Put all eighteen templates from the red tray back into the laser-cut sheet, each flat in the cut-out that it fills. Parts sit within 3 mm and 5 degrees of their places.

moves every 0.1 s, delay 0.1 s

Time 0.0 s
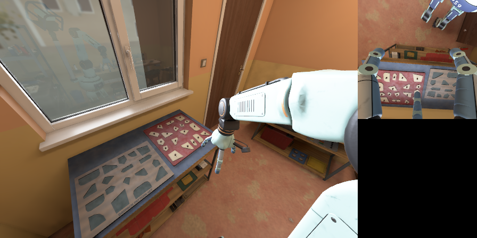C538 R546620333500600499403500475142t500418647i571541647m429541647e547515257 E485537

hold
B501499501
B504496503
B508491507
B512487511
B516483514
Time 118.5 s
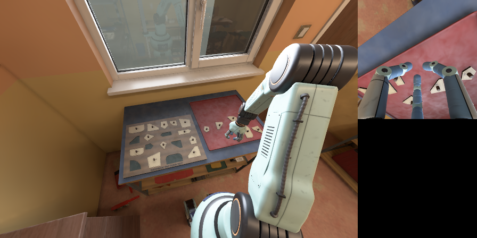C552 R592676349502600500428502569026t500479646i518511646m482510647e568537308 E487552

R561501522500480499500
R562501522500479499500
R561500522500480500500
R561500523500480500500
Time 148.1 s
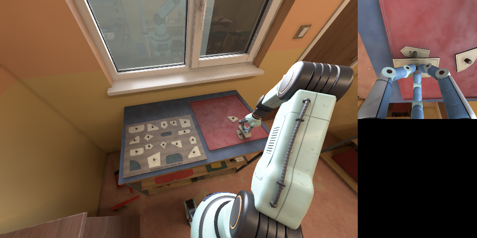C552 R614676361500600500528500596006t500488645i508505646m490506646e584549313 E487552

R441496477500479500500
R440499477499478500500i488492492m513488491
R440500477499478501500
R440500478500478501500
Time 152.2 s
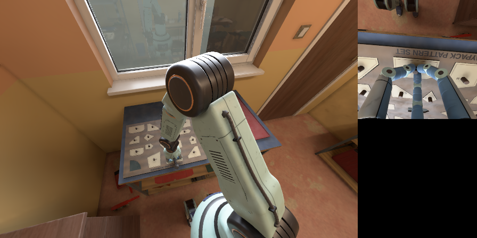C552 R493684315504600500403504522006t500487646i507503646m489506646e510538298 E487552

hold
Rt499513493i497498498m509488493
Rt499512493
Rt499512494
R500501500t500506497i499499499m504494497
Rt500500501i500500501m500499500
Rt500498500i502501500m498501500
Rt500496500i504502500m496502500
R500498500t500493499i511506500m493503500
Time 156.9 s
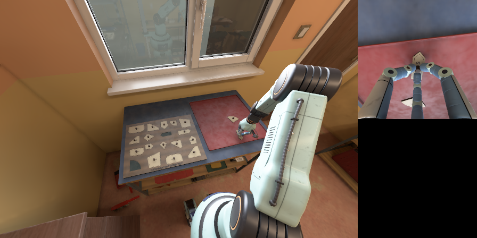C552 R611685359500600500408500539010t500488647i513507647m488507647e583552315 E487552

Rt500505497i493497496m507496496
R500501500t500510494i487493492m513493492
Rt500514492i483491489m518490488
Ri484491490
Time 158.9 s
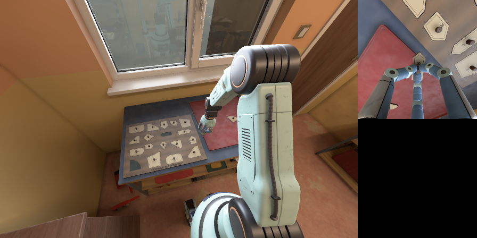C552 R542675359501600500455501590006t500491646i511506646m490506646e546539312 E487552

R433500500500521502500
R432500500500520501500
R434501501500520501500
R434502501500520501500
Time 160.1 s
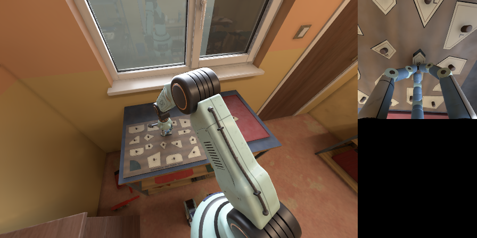C552 R479681360501600500520500598006t500491646i511506646m490506646e511553312 E487552

hold
hold
R501501500
R500504500500501500500
R500505500
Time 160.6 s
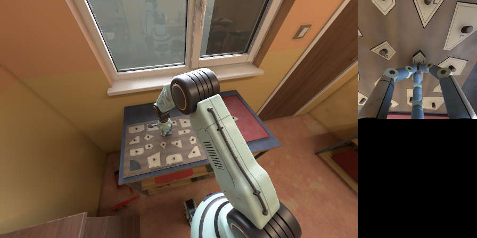C552 R478682360500600500521500598006t500491646i511506646m490506646e510554312 E487552

R500505501
R500505501
R500506500
R500505500
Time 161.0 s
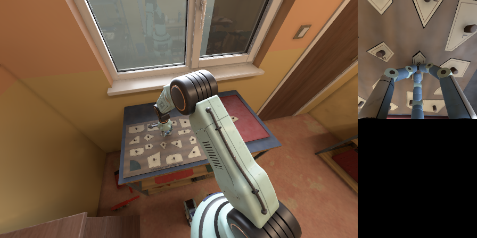C552 R478684360500600500522500598006t500491646i511506646m490506646e510555313 E487552

R500502500
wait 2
R500501500t500505497i491496495m509495495
Rt500501500i499500500m501500500
Rt500498500i502501500m498501500
R500500500t500496500i503502500m497502500
R500495500t500490500i507504500m493504500
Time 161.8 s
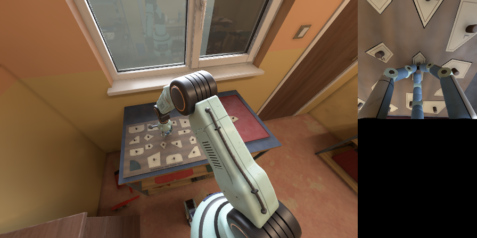C552 R478685360500600500522500598010t500489646i513507647m488507647e509556313 E487552

R501489500t500490500i508505500m492505500
R505485501t500493500i504502500m495503500
R512484503
R523486507
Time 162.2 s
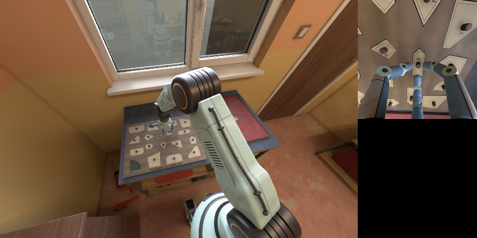C552 R480680361500600500522500598027t500479646i519511646m481511647e511553312 E487552

R535489510m501500500
R547493513
R556496516
R560499517
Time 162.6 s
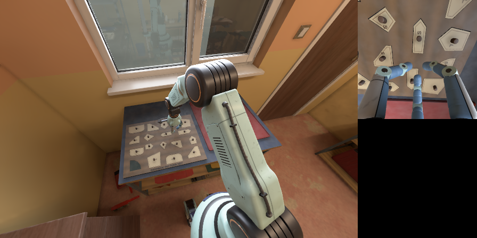C552 R497676365500600500522500598026t500479646i519510646m482511647e519548313 E487552

R559500517
R559500517
R560500517
R560500517501500499500
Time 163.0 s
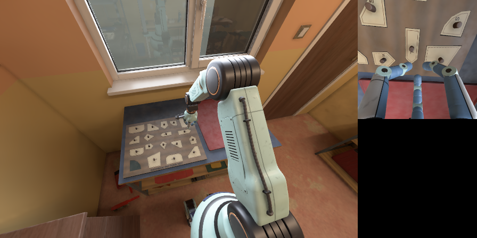C552 R523676373499600499522501598026t500479646i518510646m482511647e533547316 E487552

R559500517
R559500517
R559500516
R559500516
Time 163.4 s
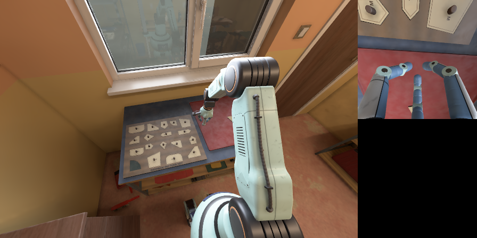C552 R549676380499600500522500598026t500479646i518510646m482511647e547549320 E487552

R558500517
R558500517
R559500517
R559500516
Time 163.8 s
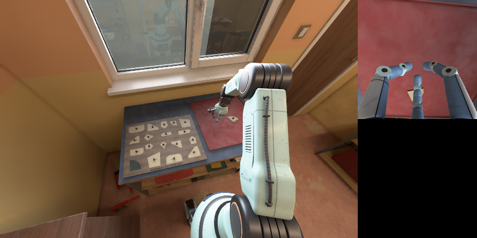C552 R576676387499600500522500598026t500479646i518510646m482511647e560554323 E487552

R557501516
R554502515
R545504513
R535505510
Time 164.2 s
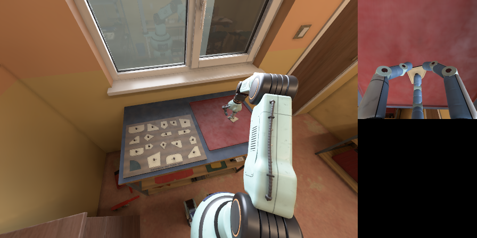C552 R600676393499600500522500598026t500479646i518510646m482511647e573563325 E487552

R524505507
R514505504
R507504502
hold
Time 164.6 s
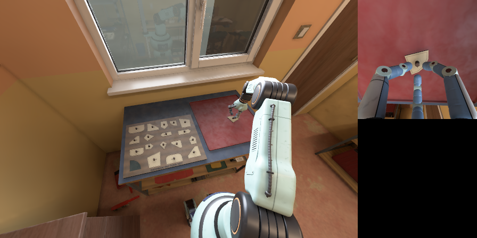C552 R609678396499600500522500598026t500479646i518510646m482511647e580571327 E487552

hold
hold
R499504500
R499509500t500504500i496498500m504497500
R499512500
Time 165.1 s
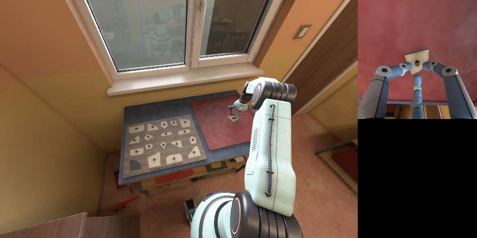C552 R609679396500600500522500598026t500479646i518510646m482511647e580572327 E487552

R500513500t500504500i496498500m504497500
R500511500t500504500i496498500m505497500
R500506500t500504500i496498500
R500503500t500504500i496498500m505497500
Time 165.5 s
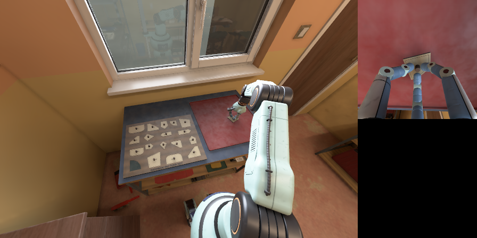C552 R609684396500600500522500598016t500484646i514508646m486508647e580575328 E487552

Rt500504500i496498500m505497500
Rt500504500i496498500m503498500
Rt500503499i496498498m505497497
R500500500t500507496i490494494m511494493
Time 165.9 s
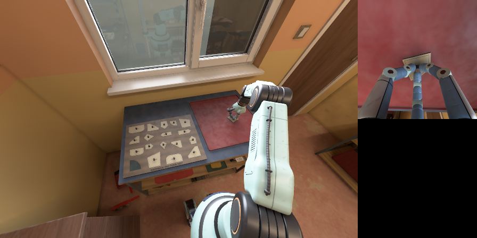C552 R609685396500600500522500598009t500487647i511507647m490506648e580576328 E487552

R500497500t500512493i484491489m517491488
R499492500t500512493m516491489
R495486497
R489483494500501500500
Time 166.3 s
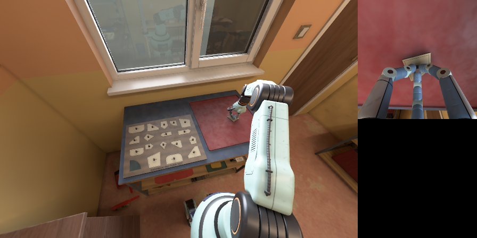C552 R609683396500600500522500598006t500488646i510506646m491505646e580575328 E487552

R478484488
R466485483499502500500
R455489477499503500500
R447493472500503500500
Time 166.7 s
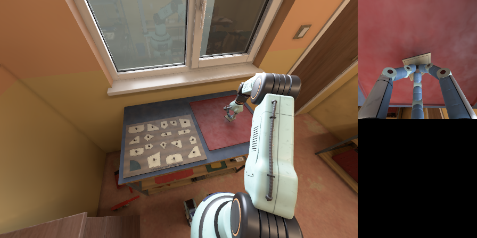C552 R600677391500600500523500597006t500488646i510506646m491505646e574563325 E487552

R443496470500503500500
R443498470500503501500
R444500470499503501500
R444500470499503501500
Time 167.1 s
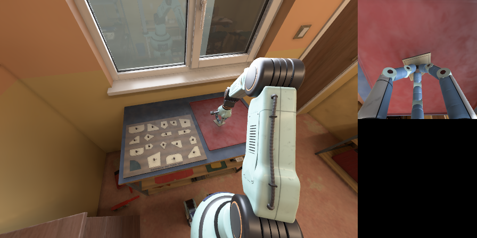C552 R573675377500600501529499596006t500488646i510506646m491505646e562549319 E487552

R444500471500503500500
R444500471500504500500
R444500470499504501500
R445500471499503501500
